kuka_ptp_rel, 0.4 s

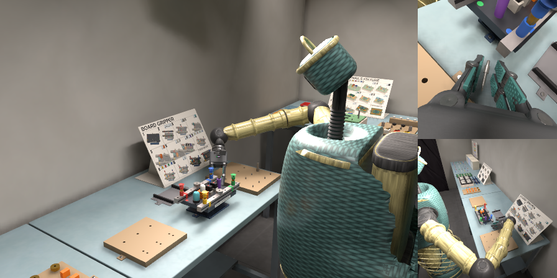R joints 100 64 69 108 -46 -72 -89, 612 -247 12, -34 58 -74, 86 51 -1, 26. Torso joints 577. Base. Camera -265 1153 783, 52 -79 -32, -83 -55 0

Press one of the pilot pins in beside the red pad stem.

PTP_REL {A1 -0.06, A2 -0.09, A3 -0.07, A4 0.06, A5 -0.02, A6 0.19, A7 0.01}
